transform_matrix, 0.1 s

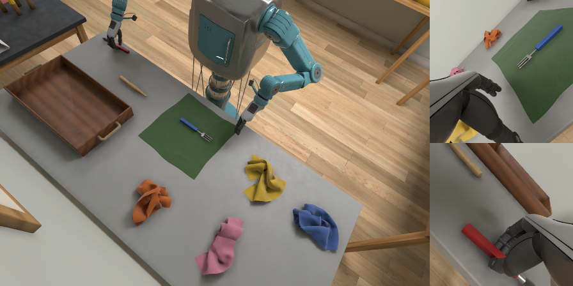R 314 -535 816, 0 0 -100, 99 14 0, 16, tips 15 31 125, 21 62 125, 4 61 126. L 307 336 882, -4 0 -100, -100 0 4, 96, tips 15 12 123, 21 -106 124, 4 -106 125. Base. Camera 941 511 1792, -44 -21 -87, -60 79 12
right matrix: -0.143 0.990 -0.004 0.314 0.990 0.143 -0.001 -0.535 0.000 -0.004 -1.000 0.816; gripper: 0.016; thumb: 0.015 0.031 0.125; index: 0.021 0.062 0.125; middle: 0.004 0.061 0.126
left matrix: -0.001 -0.999 -0.042 0.307 -1.000 0.001 -0.003 0.336 0.004 0.042 -0.999 0.882; gripper: 0.096; thumb: 0.015 0.012 0.123; index: 0.021 -0.106 0.124; middle: 0.004 -0.106 0.125
base: 0.000 0.000 0.000

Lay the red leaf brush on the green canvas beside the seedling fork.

right gripper: 0.013; thumb: 0.016 0.035 0.123; index: 0.021 0.059 0.125; middle: 0.004 0.060 0.125
